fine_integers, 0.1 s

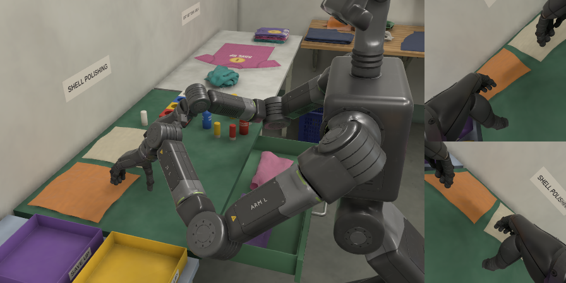R 594 -130 862, 9 0 -100, 99 10 9, 80, tips 15 -1 124, 21 94 125, 4 95 126, -13 95 122, -27 93 108. L 594 68 862, 8 -1 -100, -99 11 -8, 80, tips 15 1 124, 21 -94 126, 4 -95 125, -13 -95 122, -28 -95 107. Base. Camera 80 923 1553, 27 -82 -50, -95 -30 -1
59371,-12959,86165,20702,22790,960,8005,1480,-82,12446,2103,9391,12545,377,9454,12550,-1256,9524,12157,-2721,9307,10776,59395,6793,86192,-20618,22933,-956,8026,1489,79,12418,2114,-9439,12554,355,-9455,12524,-1264,-9490,12203,-2786,-9527,10693,0,0,0

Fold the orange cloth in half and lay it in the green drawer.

59329,-12958,86186,20704,22785,966,7983,1487,-72,12449,2109,9396,12543,419,9479,12593,-1251,9529,12153,-2782,9550,10667,59344,6793,86210,-20613,22928,-967,7997,1492,55,12403,2063,-9434,12504,360,-9459,12519,-1260,-9508,12202,-2795,-9611,10655,1406,-1,0
